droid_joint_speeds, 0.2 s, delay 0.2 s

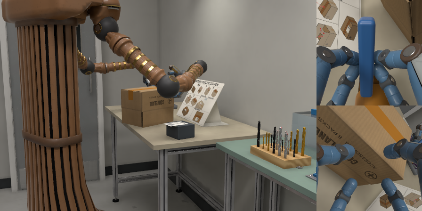R joints 82 52 -86 108 109 -78 22, 581 -228 237, 3 87 -49, 100 -3 2, 70, tips 0 -45 179, 44 0 179, 0 45 179, -44 0 179. L joints 35 58 -69 72 97 -78 33, 788 59 189, -6 -74 -67, -99 -5 14, 20, tips 0 19 176, 23 -8 176, 11 -20 176, -14 5 173. Torso joints 462. Base. Camera -989 -1643 467, 71 68 -16, 69 -72 0

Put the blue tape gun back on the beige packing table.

[0.18, -0.33, -0.05, -0.14, 0.09, -0.12, -0.81, 0.64, 0.000, 0.000, 0.000, 0.000, 0.000, 0.000, 0.000, 0.000, 0.000, 0.000, 0.000, 0.000, -0.19, 0.27, -0.31, -0.17, -0.23, -0.27, -0.66, 0.98, 0.000, 0.000, 0.000, 0.000, 0.005, 0.000, 0.000, 0.000, 0.000, 0.004, -0.005, -0.004, -0.004, 0.000, 0.000, 0.00]
